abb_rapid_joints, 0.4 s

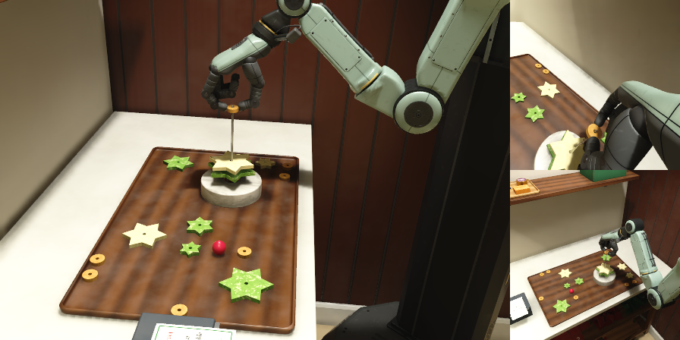R joints 57 10 122 14 -97 -9, 408 -374 206, 6 7 -100, 76 -65 0, 10, tips 23 35 128, 24 76 130, 8 52 85, -14 49 75. Torso joints 735. Base. Camera 1125 385 624, -64 -61 -47, -70 71 4
MoveAbsJ [57.4,9.6,122.1,14.3,-96.7,-9.1], vmax, fine, tool0;
g_MoveTo 9.7;
Set_thumb [22.8,35.2,128.4];
Set_index [23.5,75.6,130.5];
Set_middle [8.2,52.5,84.7];
Set_ring [-13.6,49.4,75.3];
Set_torso [735.0];
Set_base [0.0,0.0,0.0];

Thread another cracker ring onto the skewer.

MoveAbsJ [61.8,7.0,115.5,23.1,-90.0,-9.6], vmax, fine, tool0;
g_MoveTo 8.6;
Set_thumb [22.9,35.8,127.9];
Set_index [23.5,74.0,129.6];
Set_ring [-13.6,49.5,75.2];
